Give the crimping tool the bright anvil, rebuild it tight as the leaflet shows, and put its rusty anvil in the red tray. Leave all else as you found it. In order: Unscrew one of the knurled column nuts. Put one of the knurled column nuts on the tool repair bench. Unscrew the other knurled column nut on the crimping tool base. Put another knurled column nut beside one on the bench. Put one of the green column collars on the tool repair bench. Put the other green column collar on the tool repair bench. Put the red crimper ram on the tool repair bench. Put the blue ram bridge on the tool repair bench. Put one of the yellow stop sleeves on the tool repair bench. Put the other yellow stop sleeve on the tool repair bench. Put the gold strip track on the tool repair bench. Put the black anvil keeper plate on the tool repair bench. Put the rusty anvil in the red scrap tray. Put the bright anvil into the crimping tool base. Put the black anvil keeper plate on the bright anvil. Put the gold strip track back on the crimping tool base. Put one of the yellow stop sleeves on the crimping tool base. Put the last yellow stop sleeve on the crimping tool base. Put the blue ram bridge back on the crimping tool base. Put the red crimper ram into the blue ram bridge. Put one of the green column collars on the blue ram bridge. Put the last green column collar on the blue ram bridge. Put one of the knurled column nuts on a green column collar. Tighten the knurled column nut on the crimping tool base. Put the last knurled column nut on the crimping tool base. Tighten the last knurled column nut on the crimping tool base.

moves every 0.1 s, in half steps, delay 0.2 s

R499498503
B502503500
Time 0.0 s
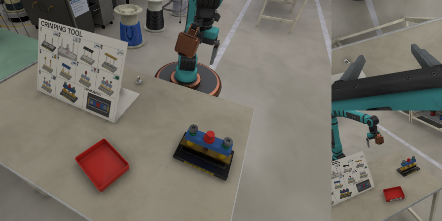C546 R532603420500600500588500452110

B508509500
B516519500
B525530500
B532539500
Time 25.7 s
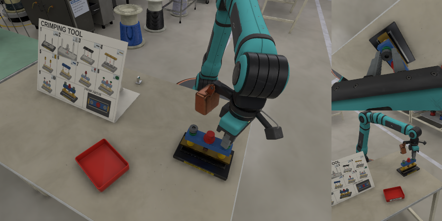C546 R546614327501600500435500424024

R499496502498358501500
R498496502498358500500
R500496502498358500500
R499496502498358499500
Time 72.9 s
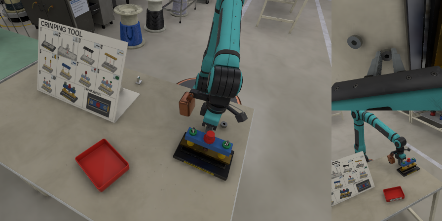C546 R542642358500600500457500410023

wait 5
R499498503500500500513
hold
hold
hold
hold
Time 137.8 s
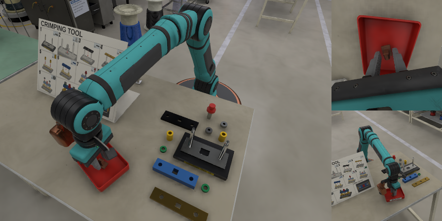C546 R451638323500600500457500410028

R526432512499508498500
R552432522497516495500
R583438537495526494500
R605440549494530492500
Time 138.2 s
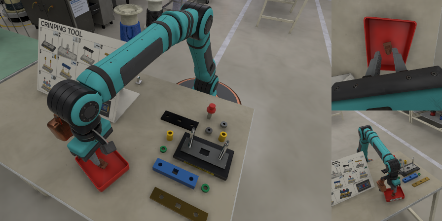C546 R453630324501600500455500411028

R616442558492534491500
R619446564494534490500
R616450567493534490500
R613450574493534491500
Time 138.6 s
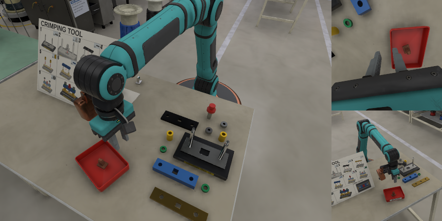C546 R470621332505600495440499420028

R608450580492534491500
R602450587492534491500
R595450595491534492500
R583452603491534492500
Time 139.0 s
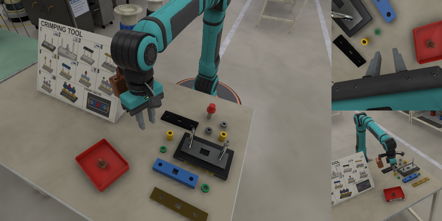C546 R489613344508599489425499434028

R568454613490534493500
R552458621491534492500
R531462628490534494500
R511466633489534494500
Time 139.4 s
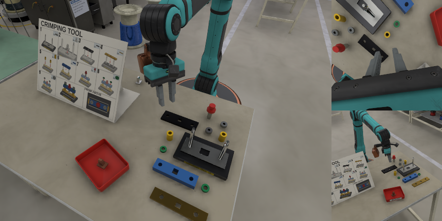C546 R503605361510598482413499451028

R491474635489534495500
R471482635491534496500
R453492630491534497500
R441500625490534497500
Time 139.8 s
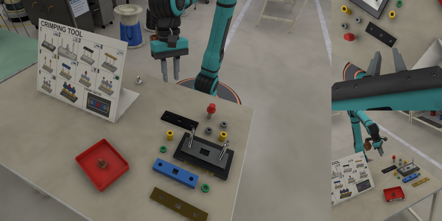C546 R504600384509596473405500470028

R429510619490534498500
R420520613490534500500
R415530608490534501500
R412542601490534501500
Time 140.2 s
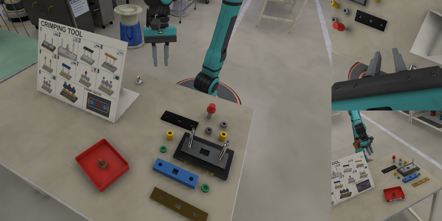C546 R494600405505594466401501489028

R411556593490534502500
R414572584490534502500
R425588569490534503500
R440600553492534503500
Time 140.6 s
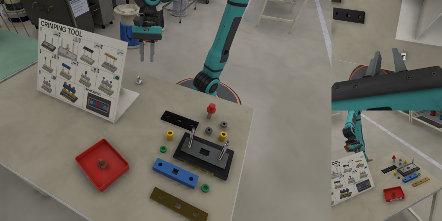C546 R479608421497591459400501509028

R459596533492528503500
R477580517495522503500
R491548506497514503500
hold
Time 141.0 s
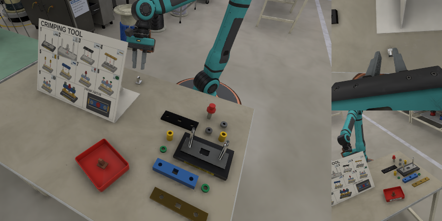C546 R469624430489589455404501527028

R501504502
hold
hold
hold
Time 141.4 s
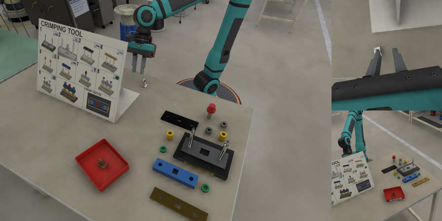C546 R469629430486588455405501532028

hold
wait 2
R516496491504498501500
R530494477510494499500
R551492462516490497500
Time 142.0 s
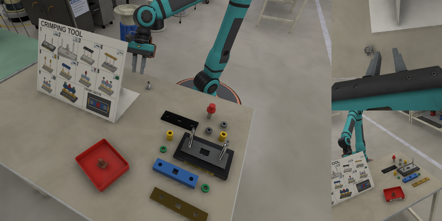C546 R469629430486588455405501532028

R561492455517488494500
R559498459517490495500
R547502468513492496500
R526504483
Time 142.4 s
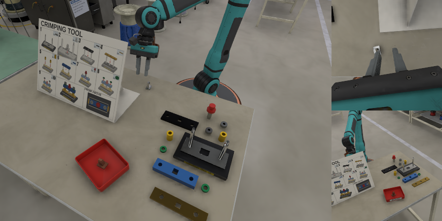C546 R475628425489592461404500527028

R513502493
R504500501500498498500
hold
hold
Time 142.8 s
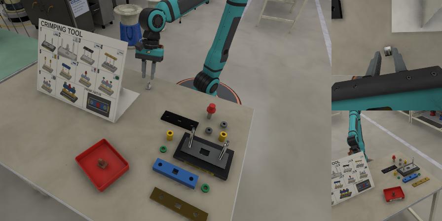C546 R481629420491594467403500524028

hold
R502522500500504500500
R502546500500508500500
R502558500500508500500
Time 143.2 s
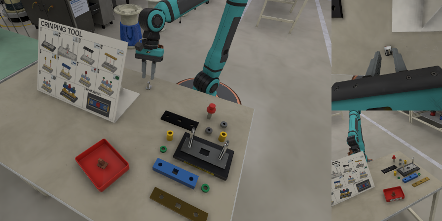C546 R481629421492594466403500523028

R501548502
R501528502
hold
R501502502
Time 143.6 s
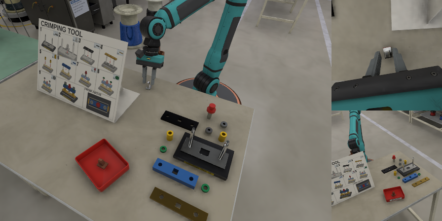C546 R481637420491594467404500527028

hold
hold
R502498501500500500472
hold
hold
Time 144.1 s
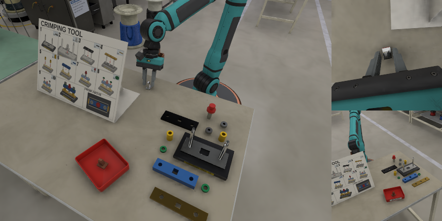C546 R481639421491594467404500527028

hold
R501488502
R501472502
R501448502
R501426502
